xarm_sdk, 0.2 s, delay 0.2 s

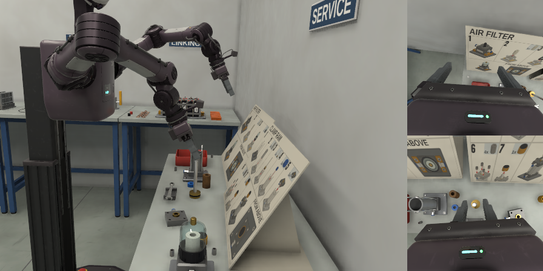R 471 -189 156, 47 4 -88, 8 -100 -1, 36. L 611 251 323, 45 2 -89, 4 -100 0, 110. Base. Camera 484 -1218 462, 1 97 -23, 100 0 4
right.set_servo_cartesian([471.5, -189.5, 155.8, -179.6, -28.3, 4.7])
right.set_gripper_position(276)
left.set_servo_cartesian([610.8, 251.4, 323.4, 179.8, -27.0, 2.5])
left.set_gripper_position(850)
base.move(0.0, 0.0, 0.0)

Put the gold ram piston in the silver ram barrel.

right.set_servo_cartesian([471.0, -186.9, 150.6, -179.7, -28.2, 4.6])
left.set_servo_cartesian([610.5, 252.2, 323.6, 179.9, -27.0, 2.5])
